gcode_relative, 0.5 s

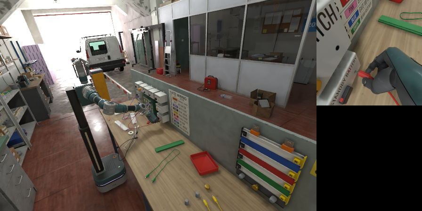R 577 -498 950, 57 21 -80, 7 -98 -21, 2, tips 15 36 124, 16 61 125, 7 45 63, -10 43 56, -22 42 51. Base. Camera 2 -1700 1763, 40 81 -44, 86 -49 -11

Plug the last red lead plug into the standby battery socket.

G91 G1 X4.9 Y0.7 Z0.0 A0.0 B0.0 C0.0 S0.0
M100 (thumb) 0.7 -1.7 1.0
M100 (index) -0.4 2.0 1.1
